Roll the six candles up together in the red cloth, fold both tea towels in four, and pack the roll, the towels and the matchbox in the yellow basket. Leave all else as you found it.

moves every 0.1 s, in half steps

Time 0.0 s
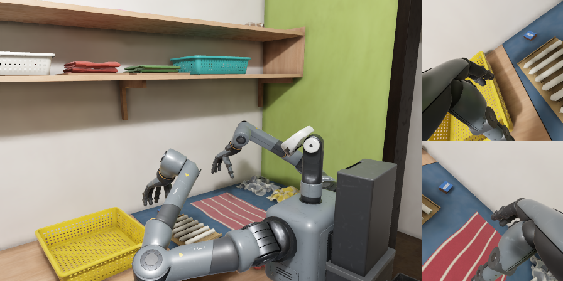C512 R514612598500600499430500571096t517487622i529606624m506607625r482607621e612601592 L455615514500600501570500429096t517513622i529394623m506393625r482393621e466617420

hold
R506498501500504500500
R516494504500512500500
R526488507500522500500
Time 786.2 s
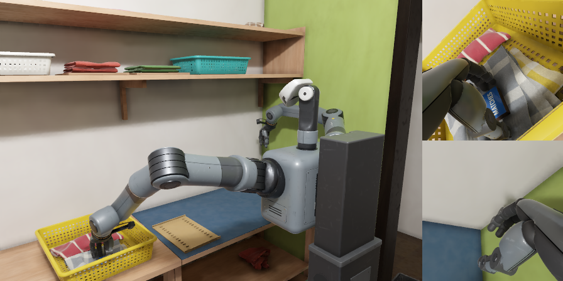C512 R577598692500600500484500599045t517516624i526578624m506578625r485578621e643550603 L406657494500600500555500416074t517499624i528408625m506408625r483408621e477556433

Lt500496500i500503500m500505500r501506500
Lt500496500i500503500m500505500r501505500
Lt500496500i500503500m500505500r500505500
Lt500496500i500503500m500505500r500505500
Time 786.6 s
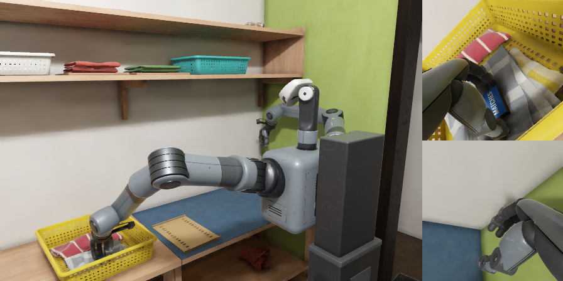C512 R577598692500600500484500599045t517516624i526578624m506578625r485578621e643550603 L406657494500600500555500416063t517493624i527412625m506416625r484417621e477556433

Lt500496500i500503500m500505500r500505500
Lt500496500i500503500m500505500r500505500
Lt500496500i500503500m500505500r500505500
Lt500496500i500503500m500505500r500505500
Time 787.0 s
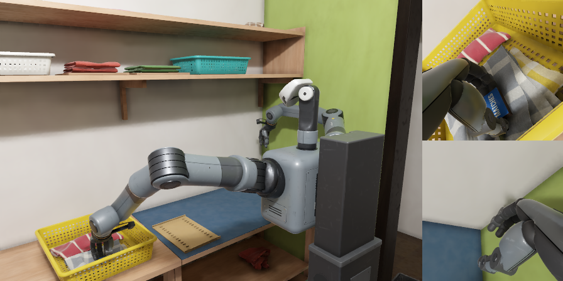C512 R577598692500600500484500599045t517516624i526578624m506578625r485578621e643550603 L406657494500600500555500416054t517489624i527416625m506421625r485423621e477556433

Lt500496500i500504500m500505500r500505500
Lt500501500i500504500m500500499r500505500
Li500504500r500505500
Li500505500r500505500
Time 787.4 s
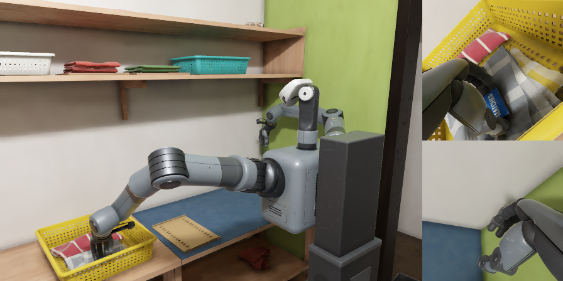C512 R577598692500600500484500599045t517516624i526578624m506578625r485578621e643550603 L406657494500600500555500416052t517490624i527420625m506422624r485429621e477556433

Li500505500r500504500
Li499506500m500500501r500504500
Lt500496500i500502500r500496500
Lt500491499i500503499m500502500r500496500
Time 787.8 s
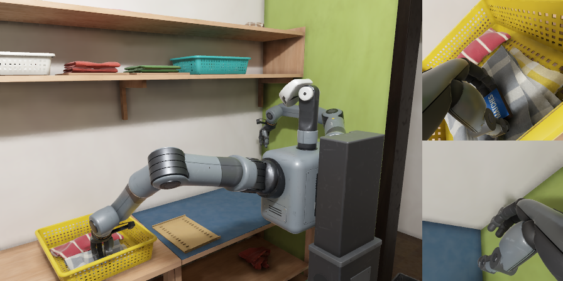C512 R577598692500600500484500599045t517516624i526578624m506578625r485578621e643550603 L406657494500600500555500416051t517490624i526423625m506422625r485430621e477556433

Lt500490499i500504499
Lm500503499
Lt501492500r500501500
hold
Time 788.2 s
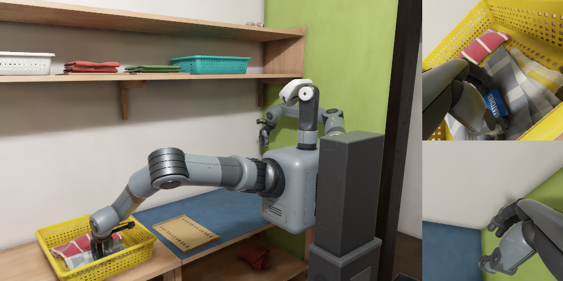C512 R577598692500600500484500599045t517516624i526578624m506578625r485578621e643550603 L406657494500600500555500416049t516488623i526423625m506422624r485428621e477556433

hold
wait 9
L501498498
L501494498
L501490498
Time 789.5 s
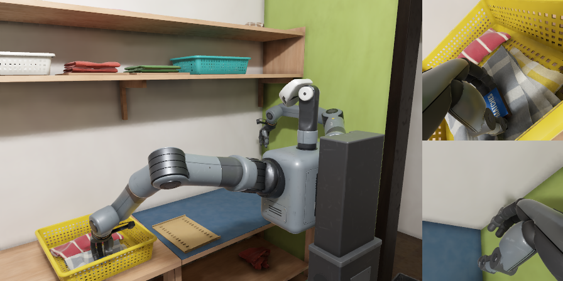C512 R577598692500600500484500599045t517516624i526578624m506578625r485578621e643550603 L406657494500600500555500416049t516488624i526423625m506422624r485429621e477555433

L500486500500498500500
L500482500
L499478502
L497476505
